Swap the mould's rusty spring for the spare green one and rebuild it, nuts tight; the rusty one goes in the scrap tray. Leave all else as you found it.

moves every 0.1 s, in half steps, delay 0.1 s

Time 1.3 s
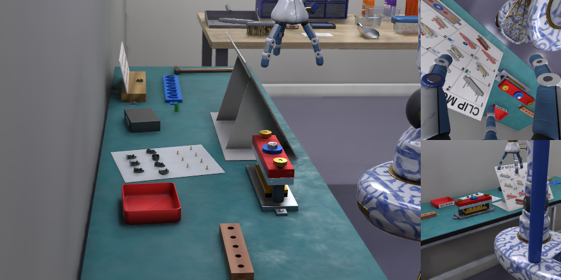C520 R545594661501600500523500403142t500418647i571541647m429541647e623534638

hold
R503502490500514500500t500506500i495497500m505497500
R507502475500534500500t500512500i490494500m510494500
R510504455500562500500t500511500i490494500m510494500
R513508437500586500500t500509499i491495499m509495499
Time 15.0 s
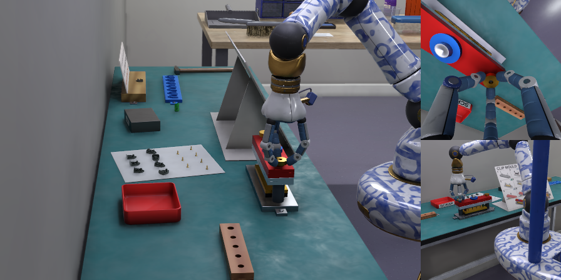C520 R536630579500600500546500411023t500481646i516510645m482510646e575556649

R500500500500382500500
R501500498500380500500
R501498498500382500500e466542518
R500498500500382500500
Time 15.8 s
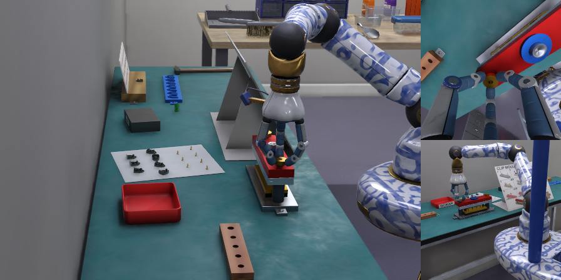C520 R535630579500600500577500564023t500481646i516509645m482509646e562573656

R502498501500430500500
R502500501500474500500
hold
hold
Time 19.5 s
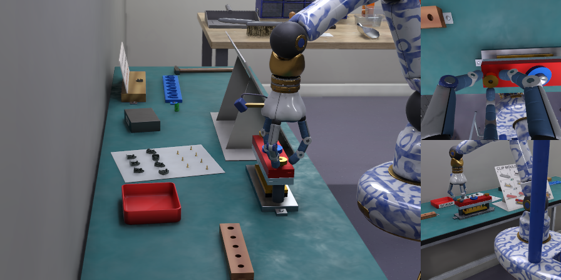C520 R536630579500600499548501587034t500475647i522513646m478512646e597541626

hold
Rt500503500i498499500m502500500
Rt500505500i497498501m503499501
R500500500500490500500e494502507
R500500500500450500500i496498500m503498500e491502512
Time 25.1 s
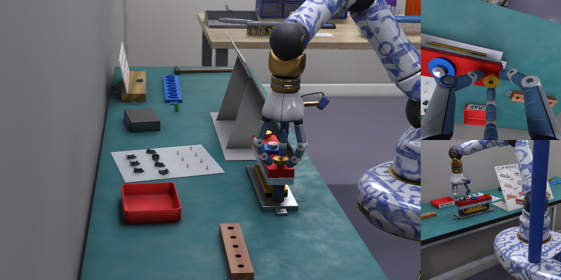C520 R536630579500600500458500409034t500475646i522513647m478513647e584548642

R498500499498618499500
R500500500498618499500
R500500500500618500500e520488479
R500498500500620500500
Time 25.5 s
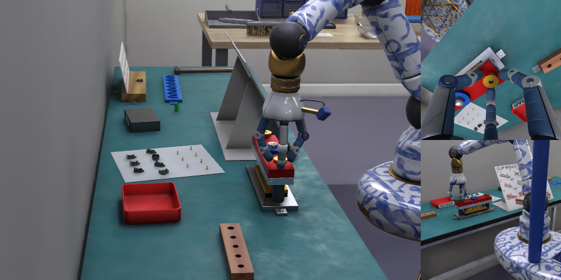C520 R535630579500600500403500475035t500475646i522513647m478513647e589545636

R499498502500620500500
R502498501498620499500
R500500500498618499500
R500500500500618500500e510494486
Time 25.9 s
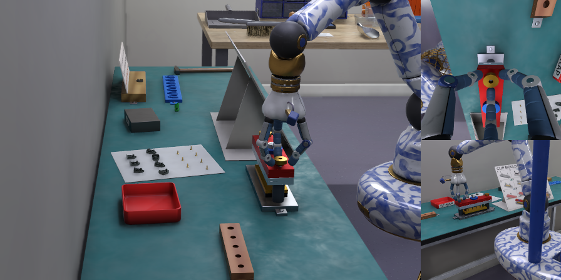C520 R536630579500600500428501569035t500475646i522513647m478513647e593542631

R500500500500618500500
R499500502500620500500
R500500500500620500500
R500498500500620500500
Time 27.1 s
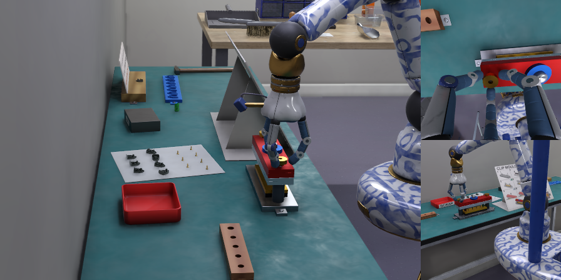C520 R535630579500600500546500589029t500478646i520511647m480511647e597541626

R500500500500408500500i497498499m503498499
R500500500500386500500t500506498i492495496m508496496
R502500501500382500500t500511495i486492493m514493493
R500500500500380500500t500512495i485491492m517493492e487506519
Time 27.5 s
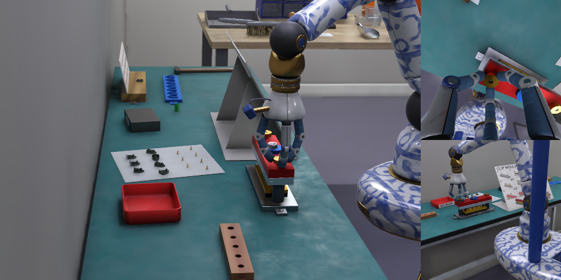C520 R536630579500600500460500592023t500481646i517510646m482508646e595542629

R500498500500382500500
R500498500500382500500
R500498500500382500500m516494492e484506521
R500498500500382500500i486490492
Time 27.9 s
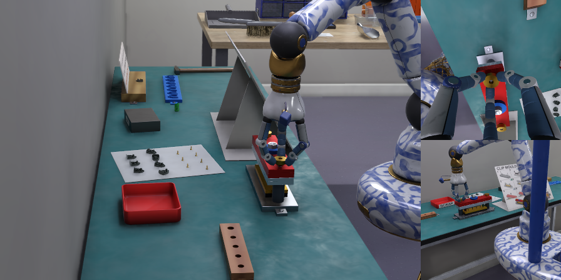C520 R536630579500600500407500537023t500481646i517510646m482508646e591543633

R500498500500382500500m516495492
R500498500500380500500e479514525
R500498500500380500500
R500498500500380500500
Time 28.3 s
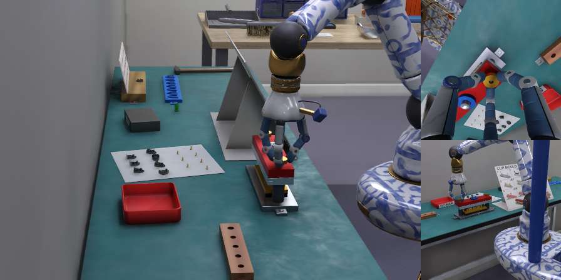C520 R536630579500600500413500451023t500481646i517510646m483509646e587546638

R501498498500380500500e472518528
R501498498500380500500
R501498498500380500500e467526530
R502498501502382501500
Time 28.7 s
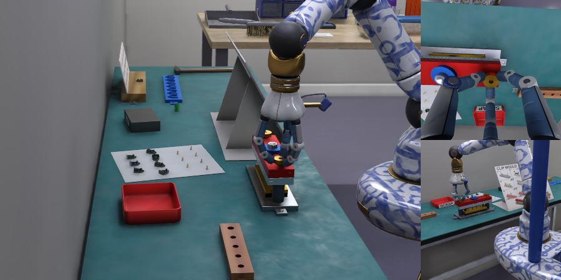C520 R535630579500600500496500400023t500481646i517510646m483509646e581550644

R502498501500382500500
R502498499500380500500t500510495m516496492e465536528
R502498501500380500500
R502498501500382500500
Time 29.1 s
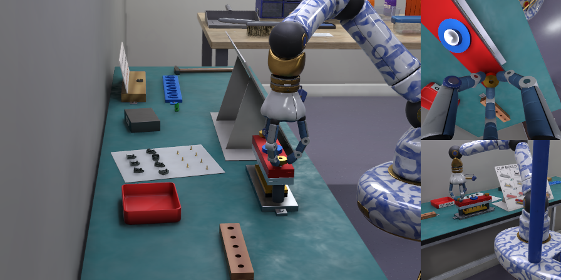C520 R535630579500600500567500426023t500481646i517510646m483509646e573558650

R502498501500380500500e465540522
R502498501500382500500
R502498501501382502500
R502498501501380502500e470544512
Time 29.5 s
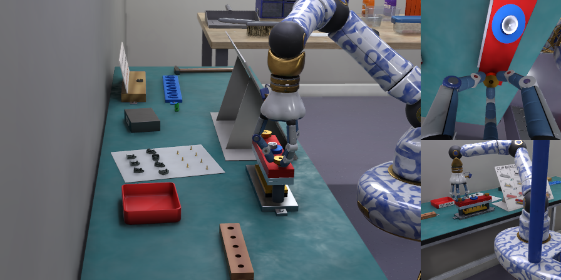C520 R535630578500600500599500517023t500481646i517509646m483509646e567566654

R501498502500380500500
R501498502500380500500
R501498502500390500500
R499494502500430500500e484524500
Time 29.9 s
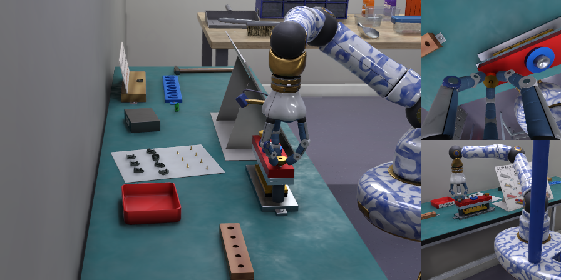C520 R536630579500600500554500584023t500481646i517509646m483509646e561575656

R499492502500476500500
hold
R499492502
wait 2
R500498500500500500500i485492492m516496493
hold
R499498502
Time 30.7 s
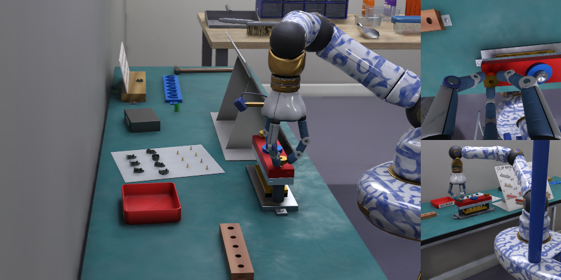C520 R536630578500600499550500587023t500481645i517510646m483509646e560576656

hold
R500498500500500500500
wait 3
R499494502500502500500t500507497i489494495m512497495
R501492502502512501500t500502499i497498499m504499499
R501492502500552500500t500499500i501500500m499500500
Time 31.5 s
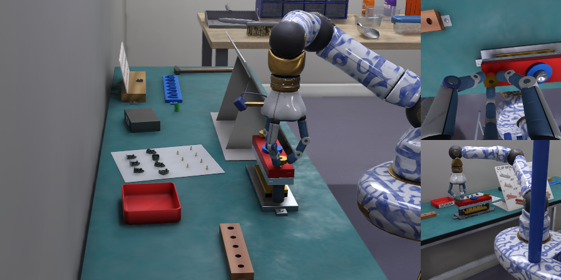C520 R536630578500600500553500585024t500480646i518510646m483510646e560576655

R499494502500592500500t500499500i501501500m499501500
R499496502500612500500t500499499i501502499m498501499e524462494
R500500500500620500500t500499499m498501499
R500500500500618500500i501501500
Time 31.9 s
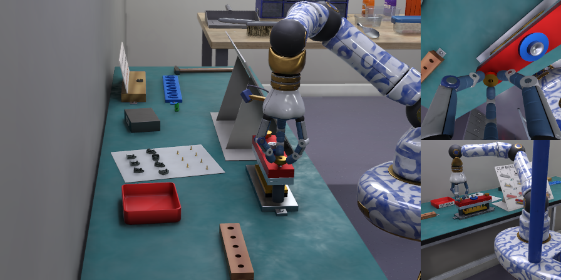C520 R536629579500600500599500513029t500478645i519511646m480511646e565567654

R500500500500618500500m499500500e530460489
R500500500498620499500
R500500500498620499500t500499501i501501500m499501501
R502500501500620500500t500498501i501501500m499501501e532464480
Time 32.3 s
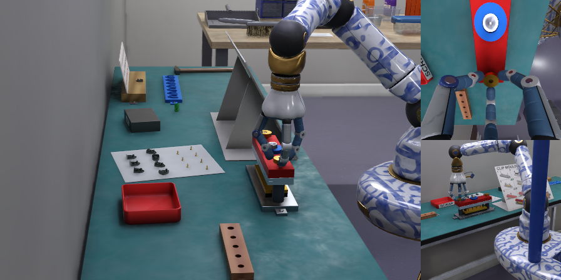C520 R535629579500600500579500439030t500477645i520512646m480512646e572558651

R500500500500618500500i502501500
R500500500498618499500m499501500
R501498498498618499500
R500498500500620500500t500499500e530474473
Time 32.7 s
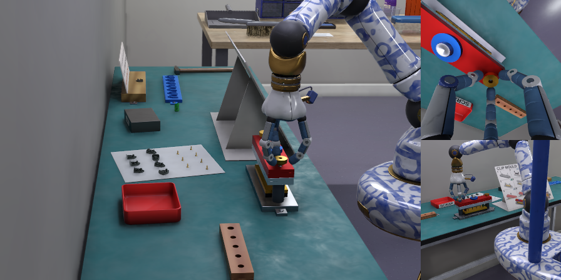C520 R536629579500600500491500400034t500476646i522513646m478513646e580551645

R500500500500618500500
R500500500498620499500
R500498500498618499500
R500500500498620499500e523484475
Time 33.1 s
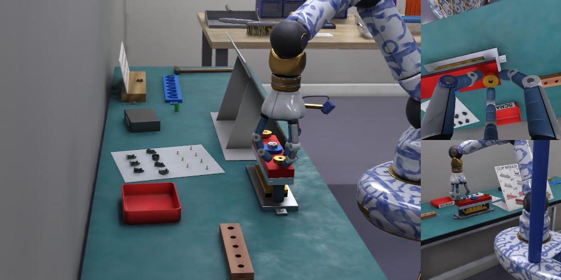C520 R536629579500600500423500436034t500475646i522513646m478513646e587546639

R500500500500618500500
R500500500500618500500
R502500501498620499500
R502500501498620499500e515492483
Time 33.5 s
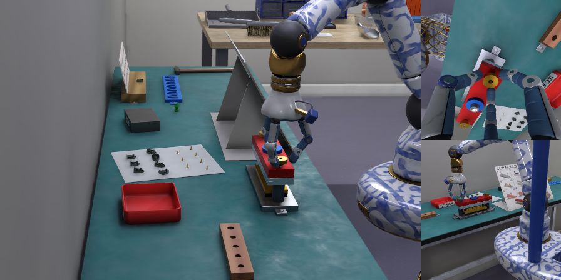C520 R536629579500600500402500521035t500475646i522513646m478513646e591543634

R500500500500618500500
R498500499500618500500
R500498500498618499500
R499498502498620499500
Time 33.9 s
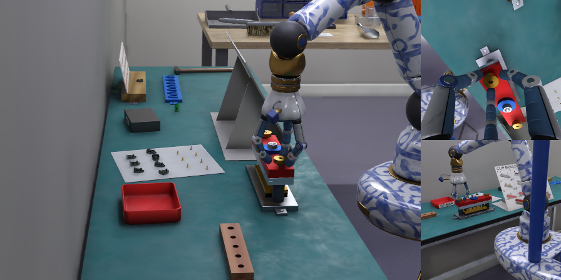C520 R535629579500600500454500589035t500475646i522513646m478513646e594542630

R500500500500620500500
R500500500500620500500e507498489
R500500500500612500500
R499500502500570500500
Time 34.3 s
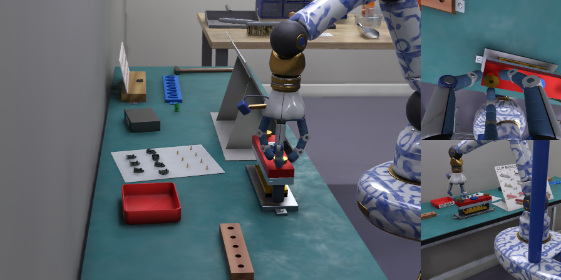C520 R535630579500600500539500592035t500475646i522513646m478513646e596541627

hold
hold
R500500500500500500500
hold
hold
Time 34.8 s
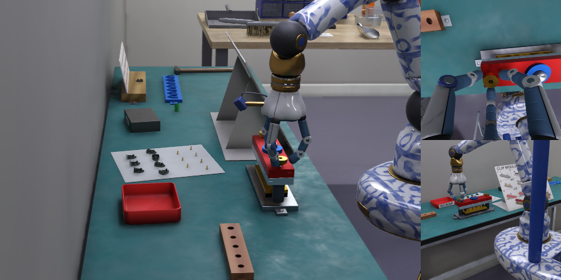C520 R535630579500600500549500587035t500475646i522513646m478513646e597541627

R500500500500498500500t500502500i498499500m502499500
R500500500500488500500t500504500i497498500m504498500
R500500500500450500500
R502500501500408500500t500504500i497498500m503498500
R500500500500388500500t500501500i497499499m503498499
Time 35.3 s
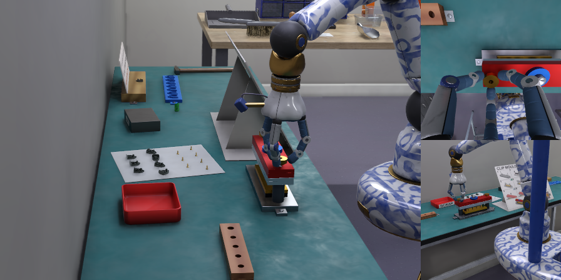C520 R535630579500600500525500597028t500478646i520511646m481511646e596541628

R500498500500382500500t500506498i492496497m508495497e487504517
R499498502500380500500t500511495i487492493m514492493
R499500502500380500500t500511495i485491492m516492491
R500498500502380501500
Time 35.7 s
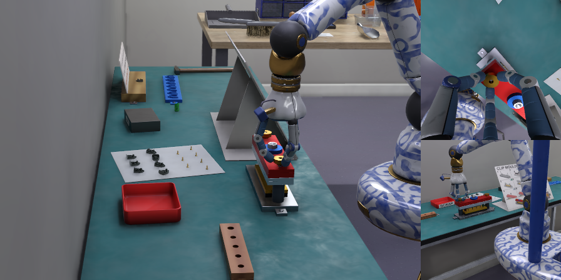C520 R536630579500600500441500581023t500481645i517510645m482508646e593542631

R500498500499382502500e484508522
R500498500500382500500m515495493
R500498500500380500500i487491493
R501498498500380500500
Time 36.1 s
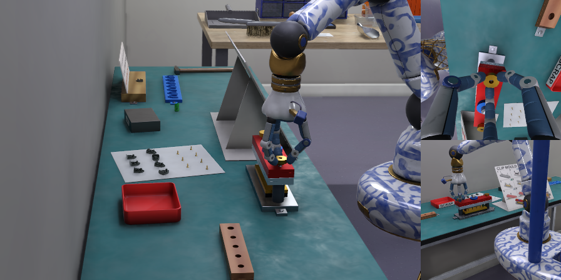C520 R536630579500600500400500504023t500481645i517511645m482508646e590544635

R500498500500380500500e474514526
R500498500502382501500
R500498500500382500500
R501498498500380500500e469524529
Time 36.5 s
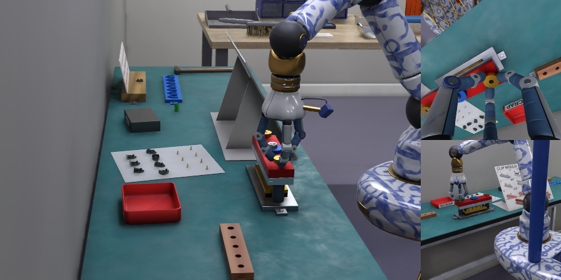C520 R536630579500600500434500425023t500481645i517511645m482508646e585547641

R501498498500380500500
R501498498500380500500i487491493m516496493
R502498499500380500500e465532530
R502498501500380500500
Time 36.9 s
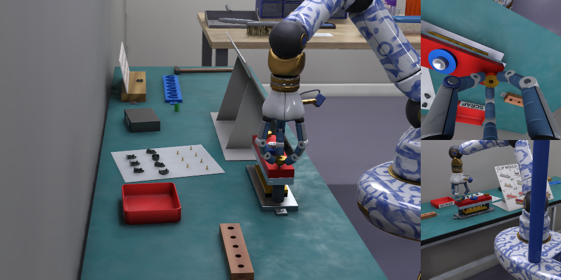C520 R535630579500600500518500402023t500481645i517510645m482508646e577553647

R502498501500380500500
R502498501501382502500e465538522
R502498501499380502500
R502498501500382500500
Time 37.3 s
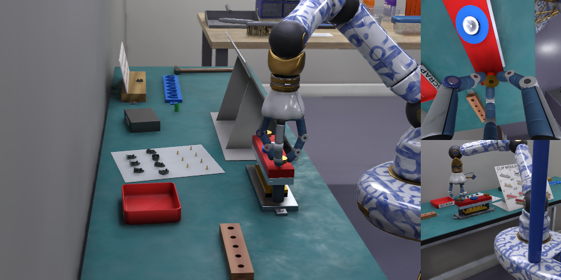C520 R535630579500600500593500462023t500481645i517510645m483508646e570562652

R502498501502380501500
R502498501502382501500e468544512
R501498502500380500500
R501498502500380500500
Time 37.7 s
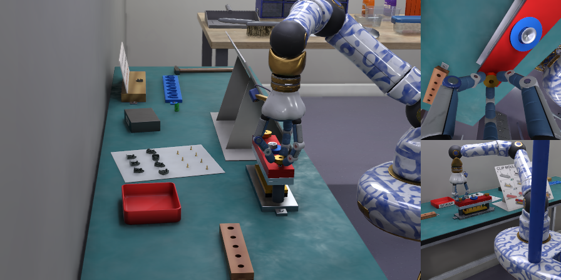C520 R536629578500600500592500539023t500481645i517510645m483508646e563571655

R501498502500390500500
R499496502500430500500
R499492502
Re498504499
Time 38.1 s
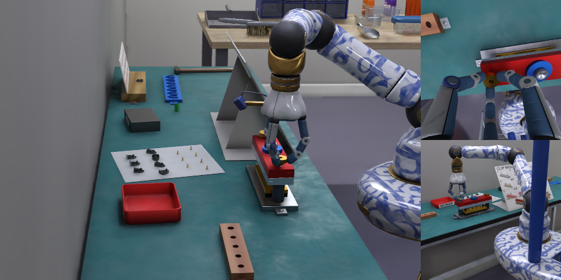C520 R536629578500600500550500587023t500481645i517510645m483508646e560575656

R499494502500500500500
hold
hold
R500500500500500500500
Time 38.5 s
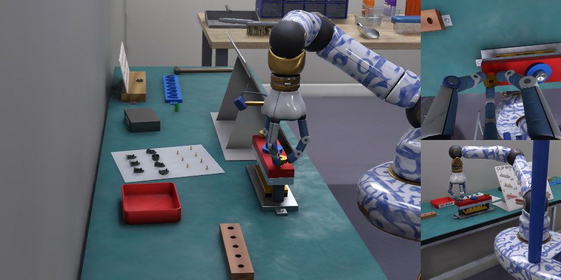C520 R536629579500600499549500587023t500481645i517510646m483508646e560576656

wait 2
R499498502
R500500500
hold
Ri485492492m516495492
hold
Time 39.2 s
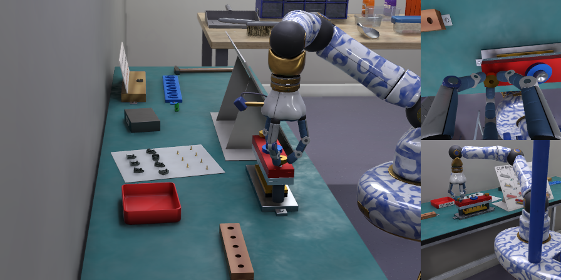C520 R536630578500600499549500587023t500481645i517510645m483509646e560576656

Rt500509496i486492493m515495493
R499496502t500504498i493496497m507498497
R499492502500504500500t500499500i500499500m500500501
R499492502500536500500i501500500m499501500
R499494502500578500500t500499500i501501500
R500498500500606500500t500499500i502502500m499501499e522464494
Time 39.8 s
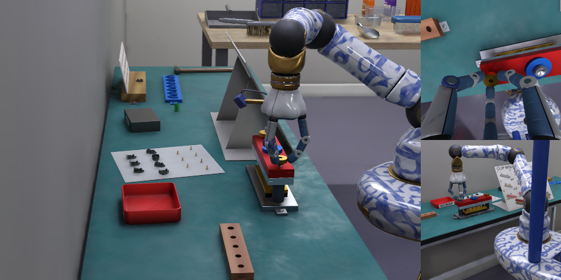C520 R535628579500600500572500570027t500479646i519510646m481510647e562572655

R502500501500618500500t500499500
R502500501500620500500m498500500
R500500500500618500500e528460489
R500500500499620498500m499500500
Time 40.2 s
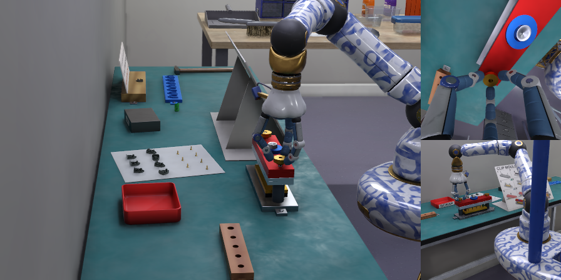C520 R536629579500600500599500489030t500477646i520512646m480510646e568564653

R500500500499620498500m499501500
R500500500500618500500t500498500i501500500m499502500e534462480
R500500500500620500500
R500500500500620500500
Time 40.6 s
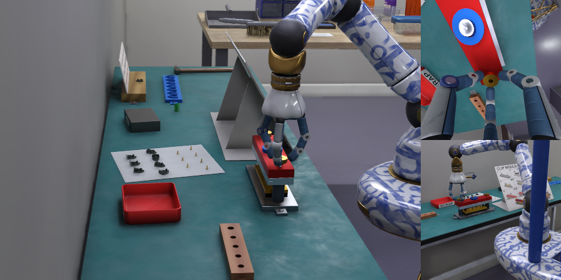C520 R536629579500600500553500415032t500476646i521512646m479512646e575555649

R500498500500620500500e534470474
R500500500498618499500
R500500500498620499500t500499500
R500500500500618500500i501501500
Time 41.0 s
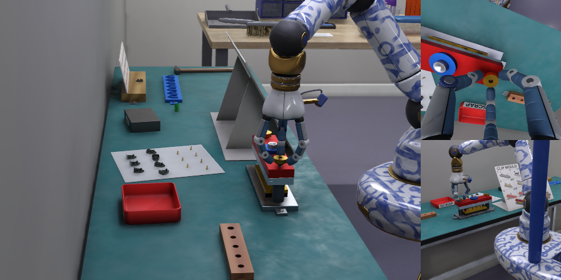C520 R536629579500600500456500410033t500475646i521512646m478512646e583549643

R500500500500618500500e524480473
R500500500498620499500
R500500500498620499500
R500500500500620500500
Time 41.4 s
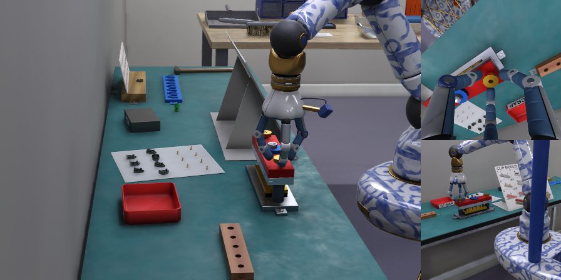C520 R536629579500600500402500478034t500475646i522513646m478512646e589545637

R500498500501618498500e518492480
R502498501498618499500
R502500501498618499500
R500500500500618500500
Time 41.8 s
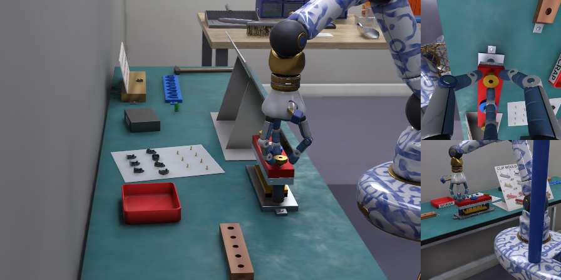C520 R536629579500600500416500554034t500475646i522513646m478512646e593543632

R498500499500618500500e510496486
R500500500500620500500
R502500501500618500500
R500500500500618500500
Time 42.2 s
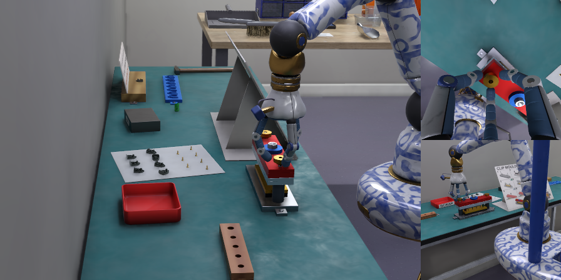C520 R536629579500600500499500600034t500475646i522513646m478512646e595542629

R500500500498618499500
R499500502498590499500
R499500502500540500500
R500500500
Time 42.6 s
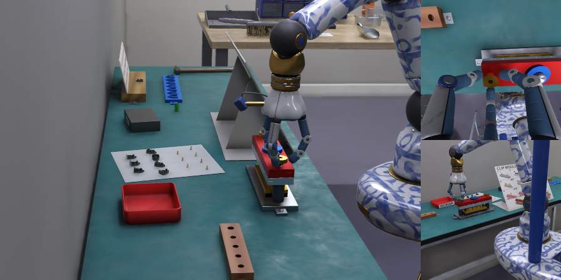C520 R535629579500600500549500587034t500475646i522513646m478512646e597541626

hold
Rt500499500
Rt500503500i497498500m504498500
R500500500500496500500
R500500500500468500500i497498500
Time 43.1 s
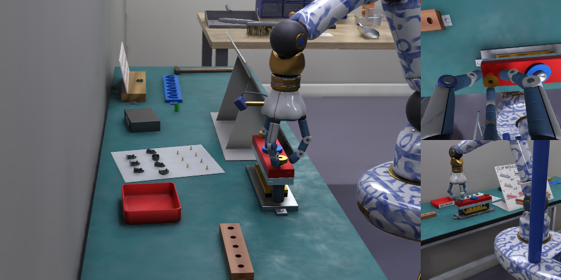C520 R536629579500600500549500587032t500476646i521512646m480511646e597541626

R500498500500422500500t500503500i497498500m502499500e490502514
R500498500502392501500t500501500i498498499m503498499
R500500500502384501500t500505498i492495496m508496496
R500500500500382500500t500509496i487493493m514493493
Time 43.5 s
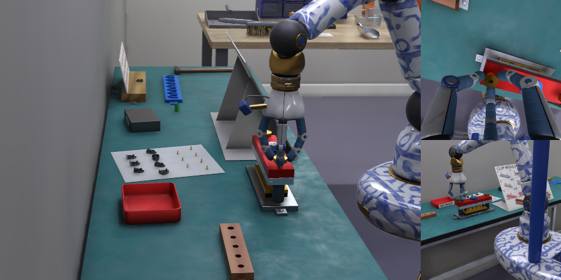C520 R536629579500600500479500598025t500479646i518511646m482509646e595542629

R499500502500380500500t500510496i486492493m516492492e487506519
R500500500500380500500m515493492
R500500500500380500500m514494493
R500498500500382500500
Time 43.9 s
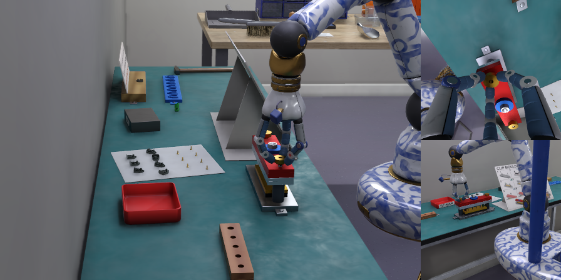C520 R536629579500600500416500554023t500480645i517510645m483508645e592543632

R500498500500382500500e479510523
R498500499500380500500m514495493
R500500500500382500500
R501498498500382500500e477514525
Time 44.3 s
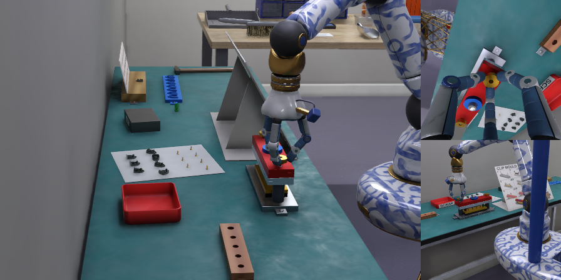C520 R535629579500600500409500459023t500480645i517510645m483508645e588545637

R501500498500380500500
R501500498500380500500e469522529
R502500499502380501500
R500500500500382500500
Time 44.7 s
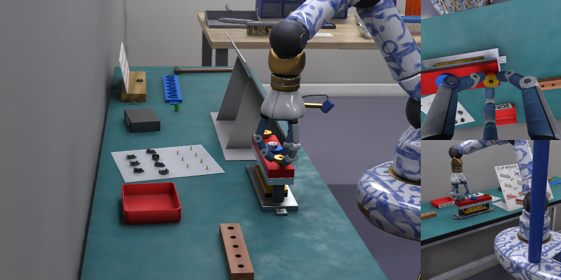C520 R535629579500600500465500406023t500480645i517510645m483508645e582549643

R500500500500382500500e465530530
R502500501500382500500
R502500501500380500500
R502498501502380501500e465538524
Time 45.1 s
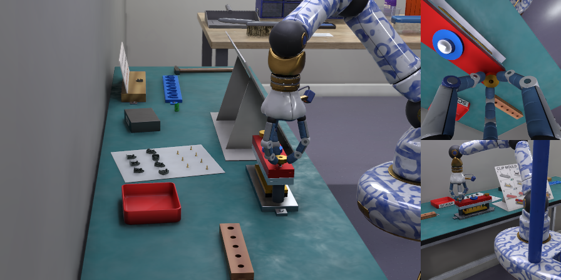C520 R535629579500600500561500420023t500480645i517510645m483508645e575556649

R500498500502382501500
R500500500500382500500
R502500501500382500500e466542518
R502500501500380500500
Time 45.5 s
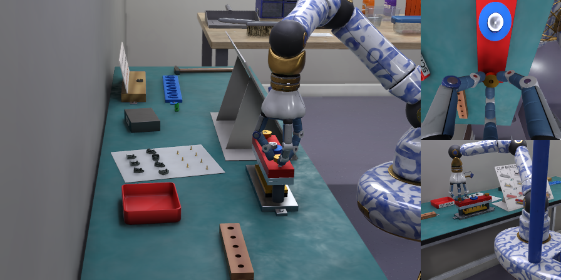C520 R536629579500600500600500497023t500480645i517510645m483508645e567565653

R500500500500380500500
R500500500500380500500e473542507
R500500500500382500500i486492493m514496494
R499498502499412502500
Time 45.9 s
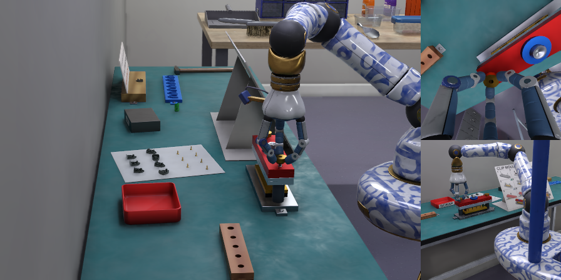C520 R536629579501600500573500569023t500480645i517510645m483508645e561574655

R499494502499460502500
R500494500
hold
hold
